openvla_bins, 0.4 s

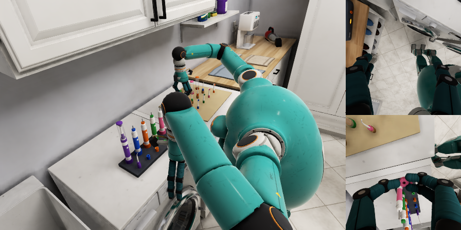R 52 -108 1178, 9 85 51, 68 32 -66, 9, tips 0 -14 129, 12 11 130, -12 11 130. L 26 176 628, 7 83 55, 27 -54 79, 126, tips 0 75 145, 12 -74 147, -12 -74 147. Base. Camera 772, -7 -83 -55

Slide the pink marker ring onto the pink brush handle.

68 133 81 125 128 126 10 128 128 128 128 128 128 128 128 128 128 128 128 128 128 128 255 128 128 128 128 128 128 128 128 128 128 128 128
